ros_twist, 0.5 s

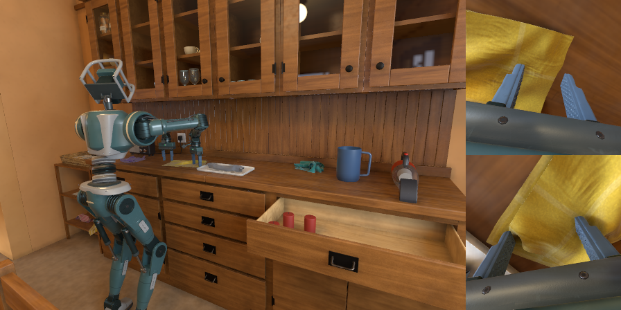R 522 -181 199, 0 0 -100, 41 91 0, 80. L 465 33 226, -1 0 -100, -28 96 0, 50. Base. Camera -845 -1265 599, 85 49 -20, 50 -87 -3

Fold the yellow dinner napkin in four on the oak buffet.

right_twist: {linear: {x: 0.000, y: 0.000, z: 0.000}, angular: {x: 0.00, y: 0.00, z: 0.00}}
right_gripper: {position: 0.080}
left_twist: {linear: {x: 0.108, y: -0.019, z: 0.005}, angular: {x: 0.00, y: -0.02, z: 0.06}}
left_gripper: {position: 0.050}
cmd_vel: {linear: {x: 0.000, y: 0.000}, angular: {z: 0.000}}
